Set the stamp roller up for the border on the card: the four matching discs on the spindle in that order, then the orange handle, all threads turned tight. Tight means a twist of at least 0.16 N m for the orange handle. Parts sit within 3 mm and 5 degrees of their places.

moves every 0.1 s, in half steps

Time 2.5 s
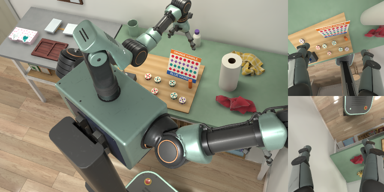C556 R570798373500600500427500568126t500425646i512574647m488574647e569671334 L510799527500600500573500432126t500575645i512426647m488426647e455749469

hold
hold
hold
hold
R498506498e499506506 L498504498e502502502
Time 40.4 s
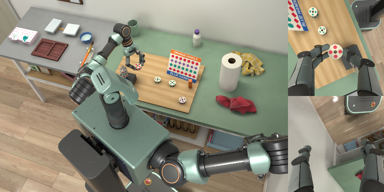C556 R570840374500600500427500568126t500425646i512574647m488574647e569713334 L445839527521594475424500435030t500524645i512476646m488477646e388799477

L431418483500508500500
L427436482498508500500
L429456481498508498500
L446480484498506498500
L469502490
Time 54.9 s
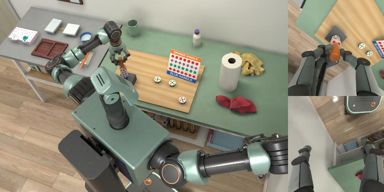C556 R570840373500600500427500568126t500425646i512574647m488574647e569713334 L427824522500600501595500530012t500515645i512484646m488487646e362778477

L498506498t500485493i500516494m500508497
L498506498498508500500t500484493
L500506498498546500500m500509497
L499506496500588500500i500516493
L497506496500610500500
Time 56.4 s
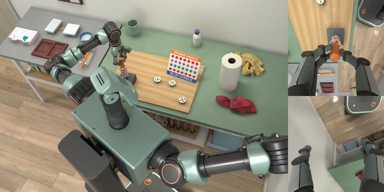C556 R570840373500600500427500568126t500425646i512574647m488574647e569713335 L427824522500600501449500414012t500515645i512484646m488488646e361776477

L496506499500616500500
L496506499500616500500
L496506499498616500500
L496506501498614500500
L498506500500614500500
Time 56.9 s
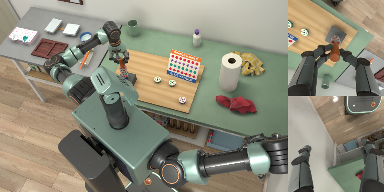C556 R570840373500600500427500568126t500425646i512574647m488574647e569713334 L426824522500600500400500502012t500515645i512484646m488488646e361776477

L498506500500616500500
L498506498500614502500
L498506498500614502500
L500506500500616500500
L498506500498614500500
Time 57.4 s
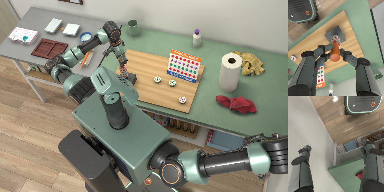C556 R570840373500600500427500568126t500425646i512574647m488574647e569713334 L427825523500600501444500583012t500515645i512484646m488488646e362777477

L498506498500614502500
L500506498500614502500
L500506498500614500500
L500506498500614500500
L498506498500606500500
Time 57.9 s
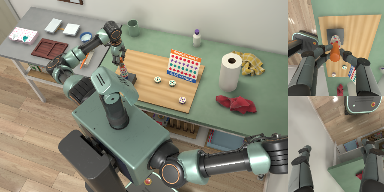C556 R570840373500600500427500568126t500425646i512574647m488574647e569713334 L427825523500600500543500590012t500515645i512484646m488488646e363779477

L498506498500568500500
L498506498500528500500
hold
hold
Lt500488495i500512496m500506498
L496506499500498500500t500496499i500504499m500502500
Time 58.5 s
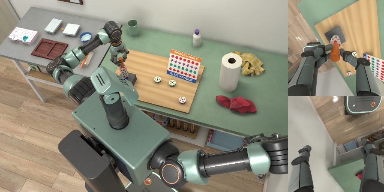C556 R570840373500600500427500568126t500425646i512574647m488574647e569713334 L428825523500600500575500566012t500515645i512484646m488488646e363779477

L496506499500492500500t500501500i500499500m500499500
L496506501500478500500t500502500i500498500m500498500
L496506501498442500500t500503500i500497500m500497500
L496504501500406500500
L496500499500386500500m500498500
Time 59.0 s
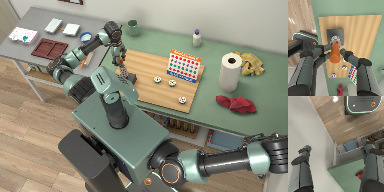C556 R570840374500600500427500568126t500425646i512574647m488574647e569713334 L427826523500600500533500594019t500519645i512481646m488484646e363780477

L495496497500384500500i500501500
L495496497500384500500
L495498497500384500500
L495500497500384500500m500501500
L495498497500382500500
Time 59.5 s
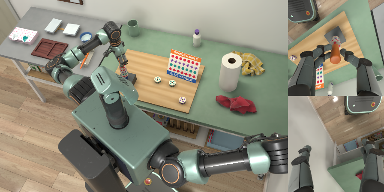C556 R570840374500600500427500568126t500425646i512574647m488574647e569713334 L426826523500600500442500582019t500519645i512482646m488483646e362778477

L497498496500382500500
L497498496500386500500
L497498494502384500500
L497498494502384500500
L499498494500384500500
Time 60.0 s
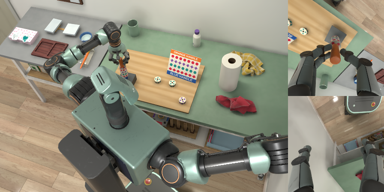C556 R570840374500600500427500568126t500425646i512574647m488574647e569713334 L426825522500600500402500478019t500519645i512482646m488483646e361776477

L499498496500386498500
L499498496500384498500
L499498496500382500500
L501498496500386500500
L501498496500386500500m500499500
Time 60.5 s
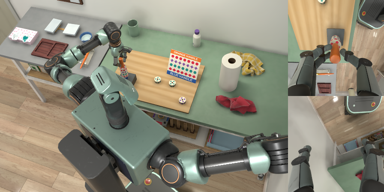C556 R570840374500600500427500568126t500425646i512574647m488574647e569713334 L427825522500600500471500404019t500519645i512482646m488483646e361777477

L502498498500386500500
L502498498500382500500
L500498498500384500500i500499500m500499500
L500498498500386500500
L500498500500386500500
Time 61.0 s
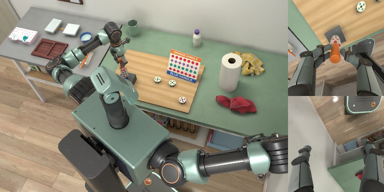C556 R570840374500600500427500568126t500425646i512574647m488574647e569713334 L427825522500600500562500422020t500519645i512481646m488482646e362778477

L500498500502386500500t500501500m500499500
L500498500502386500500
L500498500500384500500t500502500i500499500m500499500
L498498500500384500500m500499500
L498498500500420500500
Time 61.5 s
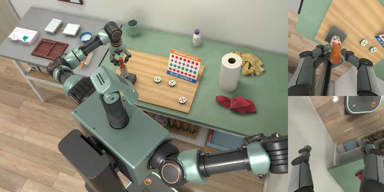C556 R570840374500600500427500568126t500425646i512574647m488574647e569713334 L428825522500600500599500517023t500520645i512481646m488481646e363780477

L498498498500466500500
hold
hold
L498498498500502500500i500501500m500501500
L498498498500512500500t500496500i500504500m500504500
L499498496500550500500
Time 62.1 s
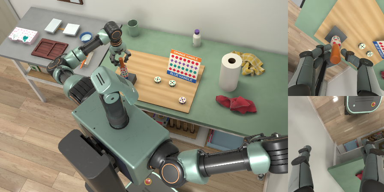C556 R570840374500600500427500568126t500425646i512574647m488574647e569713334 L427825523500600500596500528022t500520645i512481646m488482646e363780477

L499498494500590500500i500504500m500504500
L499498494500610500500t500496500i500504500m500504500
L497498494500614500500t500501500i500504500m500504500
L497498496500614500500t500497499i500502499m500502499
L497498496500616500500t500491496i500506497m500506497
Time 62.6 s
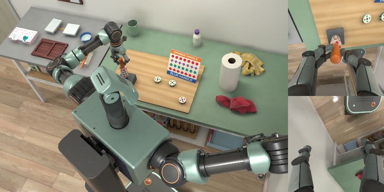C556 R570840374500600500427500568126t500425646i512574647m488574647e569713334 L427825522500600500579500439016t500518645i512485647m488486647e363779477

L497500496500612498500t500483493i500511495m500511495
L495498497500614498500t500483492i500512495m500512495
L495498497500616500500t500484493
L495498497502614500500
L495496497500616500500i500512496
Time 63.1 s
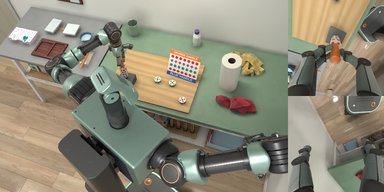C556 R570840374500600500427500568126t500425646i512574647m488574647e569713334 L427826522500600500497500400013t500515644i512485646m488486646e361777477

L496498499500614500500
L498498498500612500500
L496498499500612500500
L496498499500616500500
L496498501500614500500
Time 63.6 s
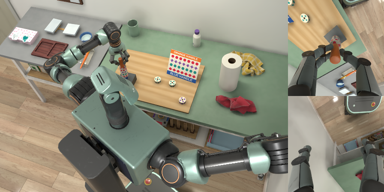C556 R570840374500600500427500568126t500425646i512574647m488574647e569713334 L426826522500600500407500462013t500516644i512486646m488486646e361776477

L498498500500612500500
L498498500500616500500
L498498500500616500500
L498498500500614500500
L500498500502614500500
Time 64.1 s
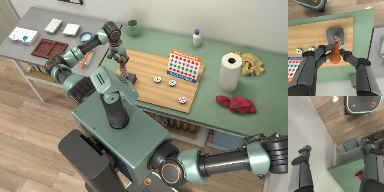C556 R570840374500600500427500568126t500425646i512574647m488574647e569713334 L426826523500600499420501560013t500515644i512486646m488486646e362777477

L500498500502614500500
L500498498502616502500
L502498498500614502500
L502498498500614500500
L502498498500614500500
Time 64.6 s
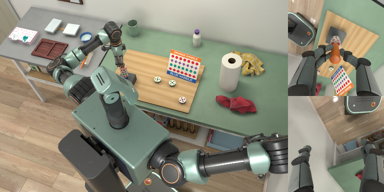C556 R570840374500600500427500568126t500425646i512574647m488574647e569713334 L427826523500600500513500599013t500516644i512486646m488486646e363780477

L499498496500614500500
L499498496500606500500
L500498498502566500500
hold
L498498498500504500500
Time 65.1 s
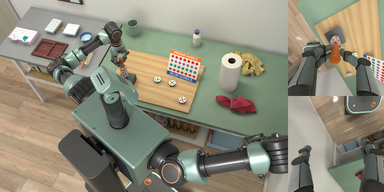C556 R570840374500600500427500568126t500425646i512574647m488574647e569713334 L427826523500600500575500566013t500516644i512486646m488486646e363780477

hold
hold
Lt500488496i500509497m500509497
L499496496500498500500t500496499i500503499m500503499
L499498496500490500500t500501500i500499500m500499500
L498498498500478500500t500502500i500498500m500498500
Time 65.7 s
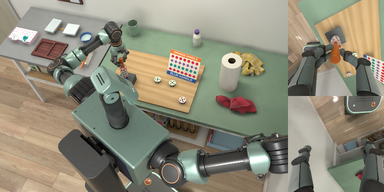C556 R570840374500600500427500568126t500425646i512574647m488574647e569713334 L427826523500600500574500567014t500516645i512485646m488486646e364780477

L498498498502442500500i500498500m500498500
L496498499502406500500t500501500
L496498499500390498500
L496498499500382498500
L496498499500382500500
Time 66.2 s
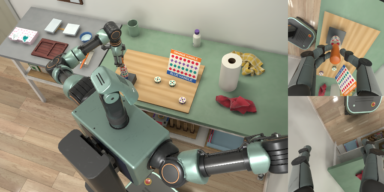C556 R570840374500600500427500568126t500425646i512574647m488574647e569713334 L427826523500600500501500600019t500519645i512483646m488483646e362778477

L495498497500384500500
L495498497500386500500t500500499
L495498497500382500500m500501499
L497498496500384500500
L497498494500386500500
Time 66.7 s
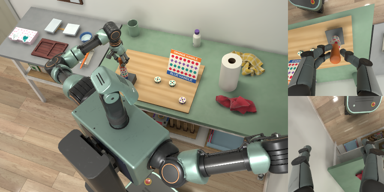C556 R570840374500600500427500568126t500425646i512574647m488574647e569713334 L426826523500600500413500549018t500518644i512483646m488483646e362777477

L499498494500384500500
L499498494500384500500
L499498496500384500500
L499498496500386500500
L499498496502382500500
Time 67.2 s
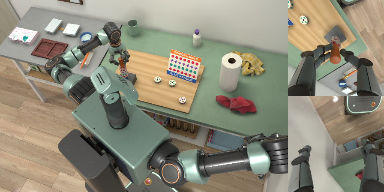C556 R570840374500600500427500568126t500425646i512574647m488574647e569713334 L426826522500600500415500448019t500519644i512483646m488483645e362777477

L499498496502384500500
L499496496500384498500
L501498496500382498500
L502498498500382500500
L502498498500386500500
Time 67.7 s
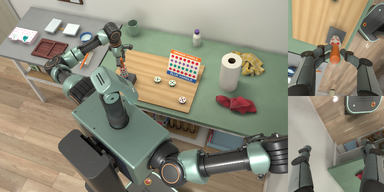C556 R570840374500600500427500568126t500425646i512574647m488574647e569713334 L427826522500600500494500400019t500519644i512483646m488483645e362778477

L500498498500384500500
L500498498500384500500i500499500m500499501
L500498500500384500500
L500498500500384500500m500499500
L500498500500384500500t500500501
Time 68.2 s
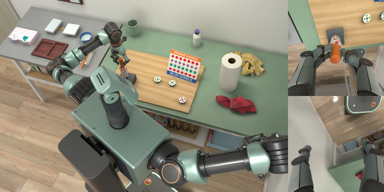C556 R570840374500600500427500568126t500425646i512574647m488574647e569713334 L427826522500600500589500455019t500519644i512482646m488482646e363779477

L500498500500384500500
L498498500500386500500
L498498500502418500500t500501500i500499500m500499500
L498498498502462500500m500499501
Lt500502500i500499500m500498501
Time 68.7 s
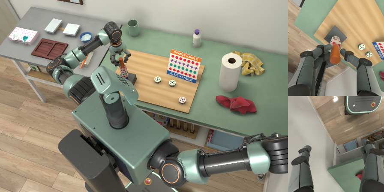C556 R570840374500600500427500568126t500425646i512574647m488574647e569713334 L428826523500600500595500533021t500519645i512481646m488482646e363779477

hold
Lt500500501i500501500m500501500
L498498498500502500500t500496500i500504500m500505500
L498498498500504500500t500496500
L499498496500536500500t500495500i500504500m500505500
L499498496500580500500t500501500i500504500m500501500
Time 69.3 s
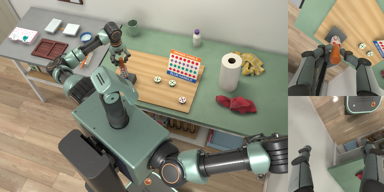C556 R570840374500600500427500568126t500425646i512574647m488574647e569713334 L428826522500600500597500523016t500517645i512484646m488484647e363779477

L499498494500608500500t500495498i500503499m500504499
L499498494500612500500t500488495i500508497m500509496
L497498494500616500500t500482492i500512495m500514494
L497498496500614500500
L497496496500614500500t500483493i500512495
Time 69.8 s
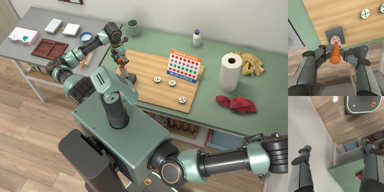C556 R570840374500600500427500568126t500425646i512574647m488574647e569713334 L427826522500600500570500428013t500515644i512486646m488485646e363779477

L497496496500612500500
L495496497502616500500m500514495
L495496497502614500500
L495496497500612500500
L495496497500612500500
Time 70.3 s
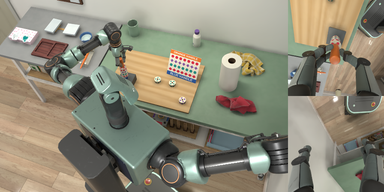C556 R570840374500600500427500568126t500425646i512574647m488574647e569713334 L427826522500600501483501401012t500515645i512486646m488485646e361777477

L496498499500614500500
L496498499500614500500
L496496501500614500500
L496496501500614500500
L498498500500614500500
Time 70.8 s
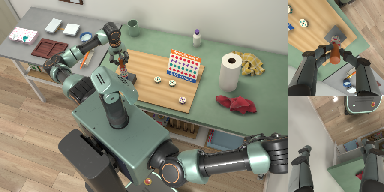C556 R570840374500600500427500568126t500425646i512574647m488574647e569713334 L426826522500600500406500466012t500515645i512486646m488485646e361776477

L500498498500612500500
L500496498500614502500
L498496500500614502500
L500498500500616500500
L500498498500614500500
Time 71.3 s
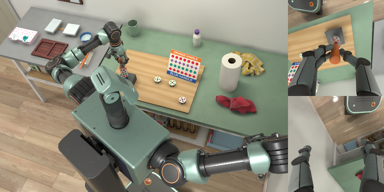C556 R570840374500600500427500568126t500425646i512574647m488574647e569713334 L426826523500600500423500563012t500515645i512486646m488485646e362778477

L500496498500614500500
L500496498500614500500
L502496500502616500500
L502496498502612500500
L501496496500614500500
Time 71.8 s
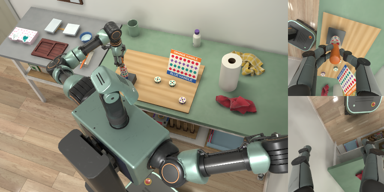C556 R570840374500600500427500568126t500425646i512574647m488574647e569713334 L427826523500600500527500596012t500515645i512486646m488485646e363779477

L499496496500612500500
L499498496500580500500
L499498496500538500500
Lt500487495i500510497m500512496
Lt500489496i500508497m500510496
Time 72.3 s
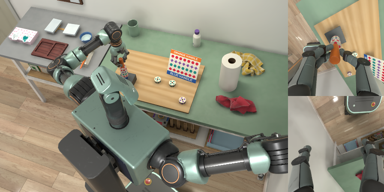C556 R570840374500600500427500568126t500425646i512574647m488574647e569713334 L427826523500600500575500566013t500516645i512486646m488485646e363780477

Lt500490496m500509496
Lt500495499i500504499m500504499
Lt500500499i500499500m500499500
L498496498500494500500t500501500i500498500m500498500
L498498498500484500500t500502500i500497500m500497500
L498498498500452500500t500503500
L498498498502414500500i500498500m500498500
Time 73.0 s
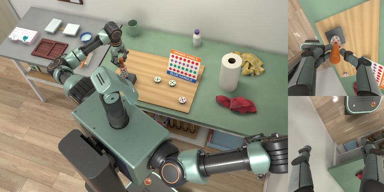C556 R570840374500600500427500568126t500425646i512574647m488574647e569713334 L427826523500600500563500578019t500518645i512483646m488482647e363780477

L496498499502392500500t500501500
L496498499500386500500t500501500i500498500
L495498497500384500500m500499500
L495498497500386500500t500501500
L495498497500386500500
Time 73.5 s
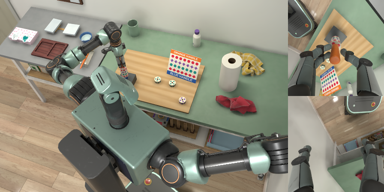C556 R570840374500600500427500568126t500425646i512574647m488574647e569713334 L427826523500600500466500594023t500520645i512481647m488481647e362779477

L495496497500382500500
L497498496500386500500
L497498494500386498500
L497498494500386498500
L497498494500382500500
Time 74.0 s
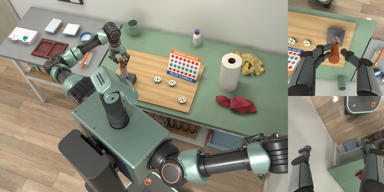C556 R570840374500600500427500568126t500425646i512574647m488574647e569713334 L426826522500600500401500516023t500521645i512480647m488480647e361776477

L499498494500384500500
L501498496500384500500
L501498496500386500500
L501498496500384500500
L499496496500384500500
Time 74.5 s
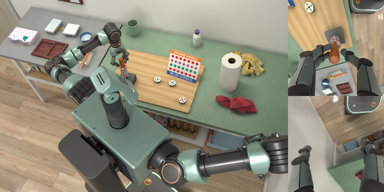C556 R570840374500600500427500568126t500425646i512574647m488574647e569713334 L427826522500600500439500421023t500521645i512480647m488480647e361777477

L500498498500384500500
L500498498500384500500
L502498498500382500500
L502498498500384500500
L502498498502384500500
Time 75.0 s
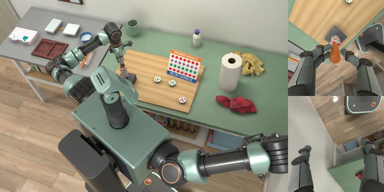C556 R570840374500600500427500568126t500425646i512574647m488574647e569713334 L427826522500600500530500405023t500521645i512480647m488480647e362779477

L500498500502386500500
L500498500500382500500
L500498500500382500500
L500498500500384500500
L498498500500386500500
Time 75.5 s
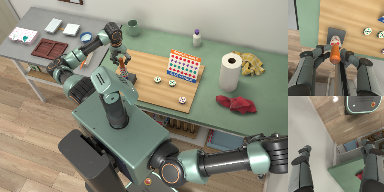C556 R570840374500600500427500568126t500425646i512574647m488574647e569713334 L428826522500600500599500490023t500521645i512480647m488480647e363780477

L498498498500404500500
L498498498500450500500
hold
hold
L498498498500504500500t500497500i500503500m500504500
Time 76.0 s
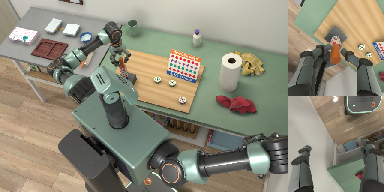C556 R570840374500600500427500568126t500425646i512574647m488574647e569713334 L428826523500600500594500533023t500521645i512480647m488480647e364780477

L497498496500512500500t500495500i500505500m500505500
L499498496500550500500m500505500
L499498496500590500500t500495500i500505500m500505500
L499498494500610500500t500497499i500502499m500503499
L497498494500614500500t500490496i500507497m500508497
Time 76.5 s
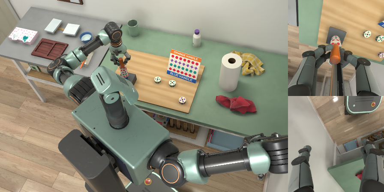C556 R570840374500600500427500568126t500425646i512574647m488574647e569713334 L428826522500600500599500488015t500517646i512484647m488484647e363780477

L497498494500614500500t500484492i500512495m500513494
L497498496500614500500t500483492i500513495m500514494
L497498496500616498500t500483492i500513495m500514494
L495496497500616498500
L495496497502614500500
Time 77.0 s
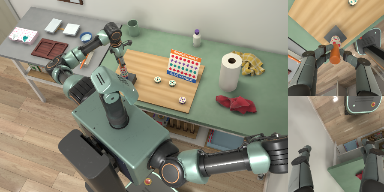C556 R570840374500600500427500568126t500425646i512574647m488574647e569713334 L427826522500600500540500408012t500515645i512486646m488486646e362778477

L495496497500616500500
L495496497500614500500
L496496499500614500500
L496496499500616500500
L496496499500614500500
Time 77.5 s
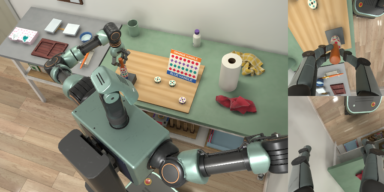C556 R570840374500600500427500568126t500425646i512574647m488574647e569713334 L426826522500600500440500420012t500515645i512486646m488486646e361777477

L498496498500612500500
L498496500500612500500
L498496500500612500500
L498496500500614500500
L498496500500614500500
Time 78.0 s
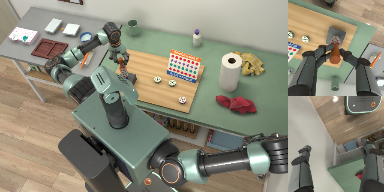C556 R570840374500600500427500568126t500425646i512574647m488574647e569713334 L426826522500600500401500512012t500515645i512486646m488486646e362777477

L498496500502614500500
L500498498502614500500
L500498498500612500500
L502496498500614500500
L502496498500614500500
